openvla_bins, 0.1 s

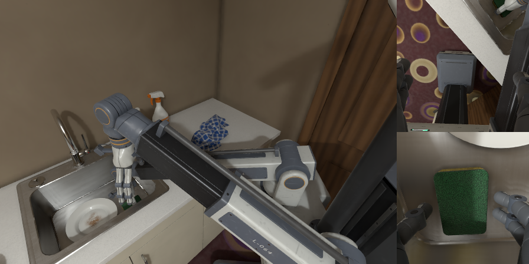R -337 358 1022, 1 81 59, -63 -46 63, 78, tips 0 -48 145, 12 47 147, -12 47 146. L -197 144 620, 1 80 60, 7 -60 80, 126, tips 0 75 145, 12 -74 147, -12 -74 147. Camera 1675, -1 -80 -60

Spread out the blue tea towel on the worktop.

128 117 120 128 128 128 158 128 128 128 128 128 128 128 128 128 128 128 128 128 128 128 255 128 128 128 128 128 128 128 128 128
